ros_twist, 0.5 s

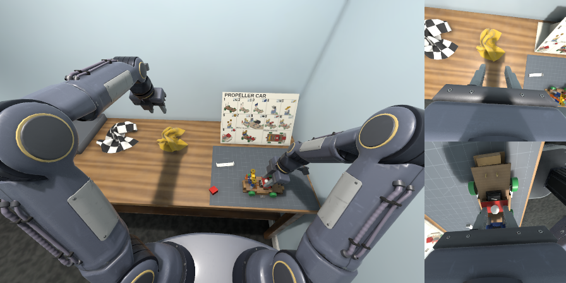R 406 -227 73, 1 29 -96, -100 2 0, 35. L 569 254 331, 41 0 -91, 0 -100 0, 43. Base. Camera 51 4 728, 66 3 -75, 5 -100 0

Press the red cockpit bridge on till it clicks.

right_twist: {linear: {x: 0.000, y: 0.000, z: -0.018}, angular: {x: 0.00, y: 0.00, z: 0.00}}
right_gripper: {position: 0.035}
left_twist: {linear: {x: 0.000, y: 0.001, z: 0.000}, angular: {x: 0.00, y: 0.00, z: 0.00}}
left_gripper: {position: 0.043}
cmd_vel: {linear: {x: 0.000, y: 0.000}, angular: {z: 0.000}}
